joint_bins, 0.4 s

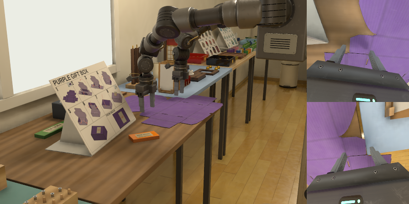R joints 85 9 -127 57 -51 17 -40, 628 -170 39, 0 7 -100, 9 -99 -7, 70. L joints 85 8 -127 57 -52 17 -39, 627 160 41, 0 -7 -100, -8 -99 7, 70. Torso joints 768. Base. Camera -260 1598 546, 49 -83 -27, -86 -51 0

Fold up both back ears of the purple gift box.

118 123 131 114 128 127 121 162 120 123 126 117 132 128 126 163 128 128 128 128
